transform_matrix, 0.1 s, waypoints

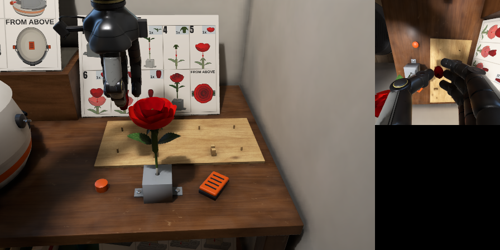R 775 96 191, 6 2 -100, 96 28 6, 20, tips 0 -20 175, 30 16 177, 0 24 178, -30 16 177. Base. Camera 257 -170 482, 81 19 -55, 23 -97 1
matrix: -0.284 0.957 0.059 0.775 0.959 0.283 0.016 0.096 -0.001 0.061 -0.998 0.191; gripper: 0.020; thumb: 0.000 -0.020 0.175; index: 0.030 0.016 0.177; middle: 0.000 0.024 0.178; ring: -0.030 0.016 0.177
base: 0.000 0.000 0.000

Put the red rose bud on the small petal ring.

matrix: -0.293 0.955 0.054 0.762 0.956 0.292 0.019 0.049 0.002 0.057 -0.998 0.248; gripper: 0.005; thumb: 0.000 -0.015 0.173; index: 0.030 0.017 0.177; middle: 0.000 0.014 0.175; ring: -0.030 0.017 0.177
base: -0.001 0.000 0.000
